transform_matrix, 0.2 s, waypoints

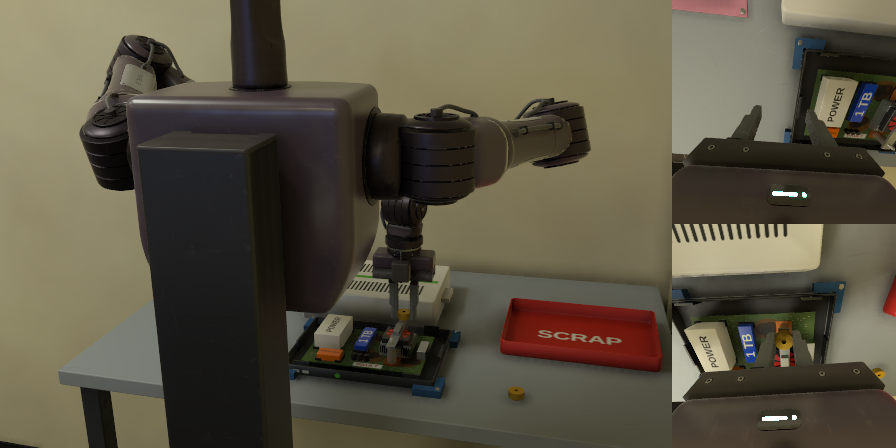R 433 -110 914, -1 0 -100, 4 -100 0, 23. L 400 112 939, 0 0 -100, -1 -100 0, 64. Base. Camera -855 -374 1503, 91 28 -30, 28 -96 -3
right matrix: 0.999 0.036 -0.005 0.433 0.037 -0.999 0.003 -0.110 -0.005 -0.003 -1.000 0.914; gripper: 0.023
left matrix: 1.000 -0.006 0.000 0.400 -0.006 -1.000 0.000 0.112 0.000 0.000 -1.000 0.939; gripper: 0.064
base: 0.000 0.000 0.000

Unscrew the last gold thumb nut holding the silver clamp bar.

right matrix: 0.874 0.486 -0.007 0.434 0.486 -0.874 0.000 -0.111 -0.006 -0.003 -1.000 0.913; gripper: 0.019
left matrix: 1.000 -0.006 0.000 0.400 -0.006 -1.000 0.001 0.112 0.000 -0.001 -1.000 0.938
